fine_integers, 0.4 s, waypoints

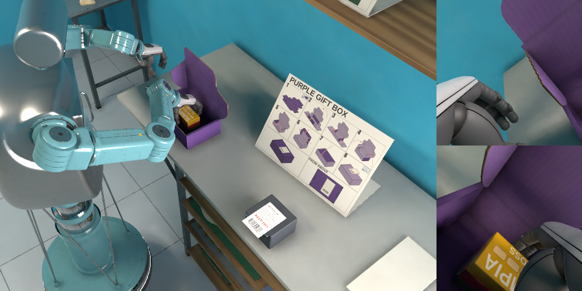R 487 144 838, 1 0 -100, 95 30 1, 66, tips 15 6 125, 21 87 125, 4 87 125. L 424 305 965, 10 6 -99, -84 -53 -11, 30, tips 15 -24 125, 21 -69 126, 4 -70 125. Base. Camera 221 -1121 2091, 20 64 -74, 95 -30 -1
48749,14417,83762,18593,25285,81,6588,1514,620,12472,2135,8698,12550,442,8719,12531,42442,30537,96471,-26663,14696,-895,3030,1493,-2421,12474,2122,-6917,12565,386,-6985,12519,0,0,0

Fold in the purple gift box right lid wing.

48176,14207,91332,18590,25299,54,6604,1520,662,12474,2130,8720,12549,447,8741,12533,42431,30508,96431,-26659,14693,-894,3008,1485,-2434,12426,2124,-6954,12566,454,-6970,12526,2,3,1
